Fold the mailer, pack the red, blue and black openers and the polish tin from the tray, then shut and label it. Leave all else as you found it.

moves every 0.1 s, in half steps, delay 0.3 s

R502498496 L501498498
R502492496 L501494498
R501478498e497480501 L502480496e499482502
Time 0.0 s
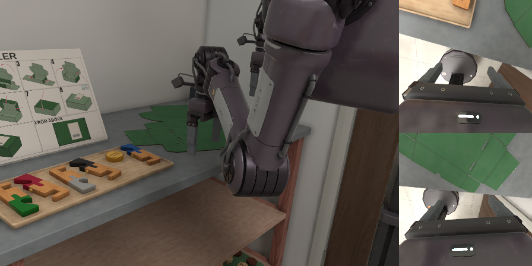C519 R554565545500600500552500586110e623469534 L510587473500600500551500586110e528563390

R501462498e497464501 L502462496e499464502
R502450496e498456499 L501452498e498456504
R502450494e500456500 L499450497e498458506
R503456497e498458499 L501454498e500458504
R503460499e497458501 L501462498e501458503
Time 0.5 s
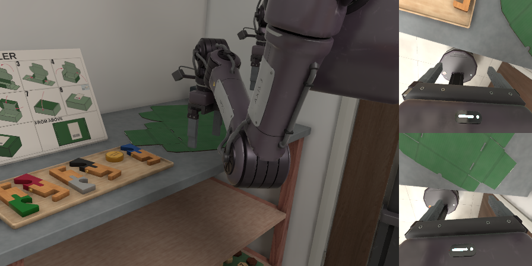C519 R554557545500600500552500586110e623463534 L510580473500600500551500586110e528557390

R501470498e494460504 L502472496e501460498
R502484496e494476504 L500486496e501476498
R502496496
hold
hold
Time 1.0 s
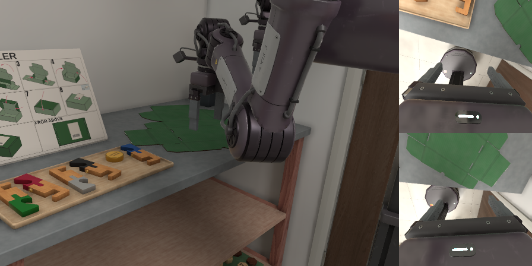C519 R554548545500600500552500586110e622453534 L510571473500600500552500586110e528547390

hold
L477500482504500506460
L452504463507500509460
L431506448509500515460
L416508442510500517500
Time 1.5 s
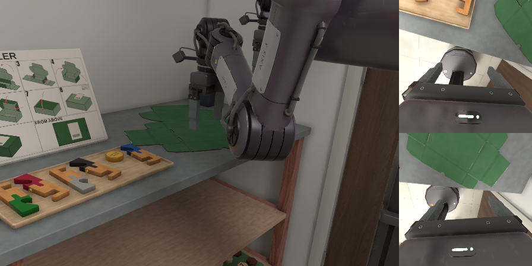C519 R554549545500600500552500586110e622453534 L508572472498600501552500586110e528547388

L407510436512500518500
L406510433513500521460
L406510433512500522469
L404508434511500520500
L404508434511498520500
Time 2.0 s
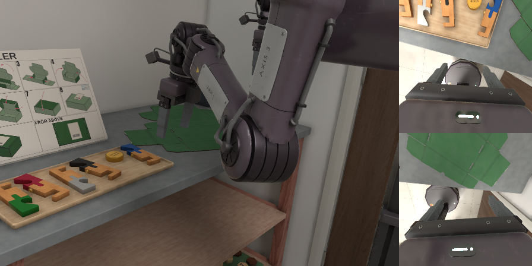C519 R554549545500600500552500586110e622453534 L488574458485598510552499586079e526549374

L406510435511498520500
L415510439511500520500
L428508449510500517500
L449504462506500511500
L469502476504500506500
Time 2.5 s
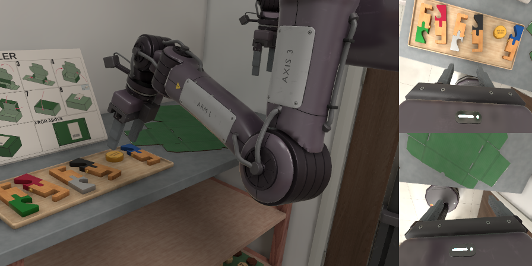C519 R554549545500600500552500586110e623453534 L459577439465591521552500586055e534548359

L486500488
hold
L501500498
hold
hold
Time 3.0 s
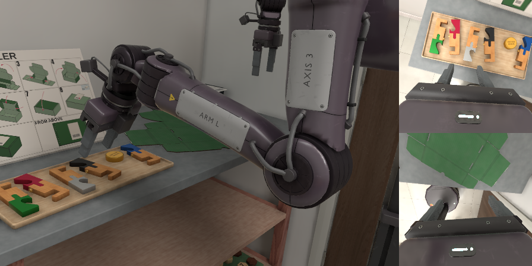C519 R554549545500600500552500586110e623453534 L451578433460588525552499586055e540549362

R499500497
R494502498500496504500
R486508497501494509500
R479514493501492513500
R470520494502488516500e511532505
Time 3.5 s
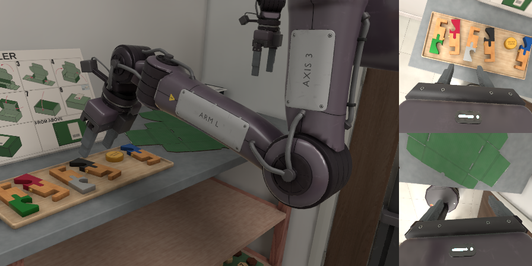C519 R554549545500600500551500586110e622453534 L451578434460588524552500586055e539549361

R459522494502486520500e513546505
R453524494503484523500e511552505
R445524492506484528500
R438522492507484531500
R434520492510486532500e515570495
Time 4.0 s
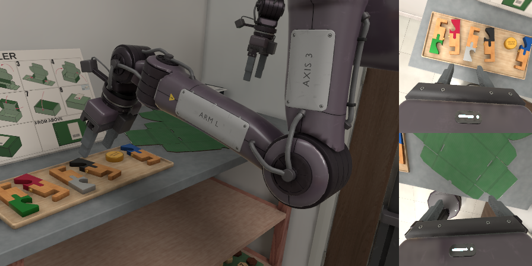C519 R545554544485599500541506591110e625461535 L451578434460588524552500586055e539549361

R432520492514488534500e515586489
R428514492516490535500e515588485
R429510495517494533500e510588480
R428508496519498532500e504596474
R434506499520502530500e501598466
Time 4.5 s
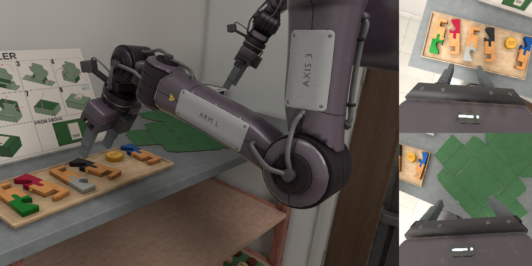C519 R527561543456590505526507596110e630479534 L451578434460588524552500586055e539549361

R440504499520506525500e498600458
R448502500519510521500e493596454
R456502497519514517500e487592447
R466506494515518511500e483588441
R473508493510520506500e476584436
